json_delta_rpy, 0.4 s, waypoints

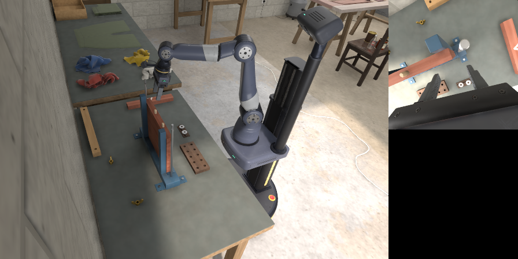R 514 -186 1051, 22 -2 -98, -11 -99 0, 61. Base. Camera 841 846 1789, -35 -66 -67, -91 41 7

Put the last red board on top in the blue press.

{"arm": {"position": {"x": -26.6, "y": -126.6, "z": -70.4}, "rotation": {"roll": 1.1, "pitch": 6.6, "yaw": 2.5}}, "base": {"forward": 0.1, "left": -0.1, "turn_left": 0.0}}
